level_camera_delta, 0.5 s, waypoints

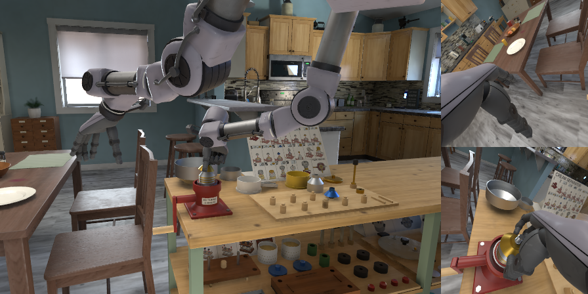R -47 292 1063, -21 98 2, 22 3 97, 29, tips 16 16 108, 24 76 110, 5 44 67, -12 41 60, -27 38 55. L -327 195 835, 0 100 0, 89 0 -46, 96, tips 15 12 123, 26 -105 124, 5 -106 125, -16 -106 122, -40 -102 103. Base. Camera 1241, 0 19 98, 100 0 0

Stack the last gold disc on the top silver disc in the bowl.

R501507500500500500502t500498500i500501500m500500501r500500500l500500500 L500500500 B500500500
